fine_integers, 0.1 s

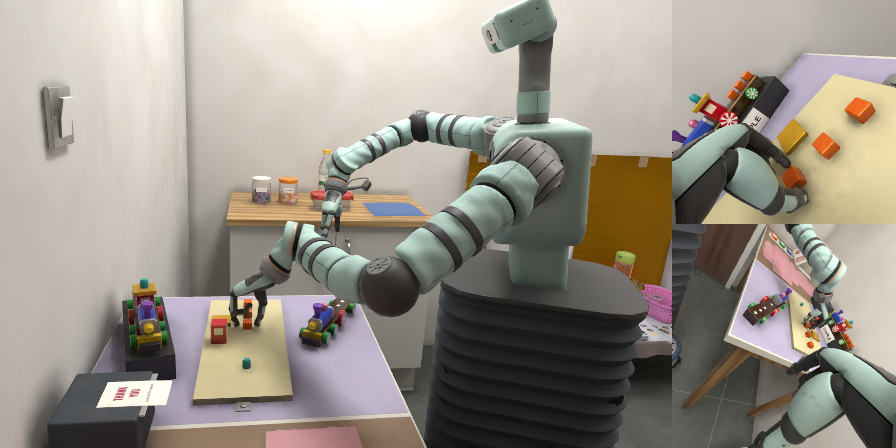R 489 -143 113, 0 -2 -100, 11 99 -2, 61, tips 13 -11 103, 13 89 104, 6 36 62. L 551 256 28, 0 0 -100, -92 -40 0, 16, tips 13 -19 105, 13 -60 106, 5 -36 62. Base. Camera 145 1145 517, 24 -93 -27, -96 -26 5
48905,-14251,11265,-1741,-31360,305,6114,1268,-1113,10303,1286,8903,10370,564,3619,6208,55061,25604,2766,-26247,17192,-18,1648,1260,-1901,10494,1304,-6008,10582,520,-3610,6179,0,0,0

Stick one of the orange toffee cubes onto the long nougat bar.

48925,-14259,11248,-1739,-31359,328,6066,1261,-1119,10331,1271,8825,10393,563,3703,6138,55084,25650,2694,-26248,17196,-28,918,1260,-2601,10494,1304,-5308,10582,484,-3647,6143,12,-6,-1
